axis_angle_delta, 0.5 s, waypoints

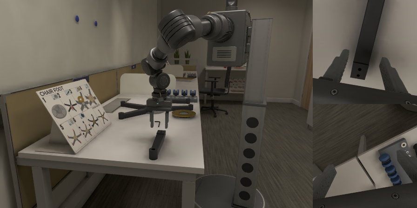R 259 -608 308, 0 0 -100, 0 100 0, 110. L 268 477 92, 0 0 -100, 96 26 0, 56. Base. Camera -135 1366 429, 41 -88 -24, -90 -43 0

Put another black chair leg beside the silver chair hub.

right position: -0.1 0.0 0.0
left position: 0.0 0.1 -7.3; rotation: -0.01 -0.06 1.00 0.5
base: 0.0 0.0 0.0
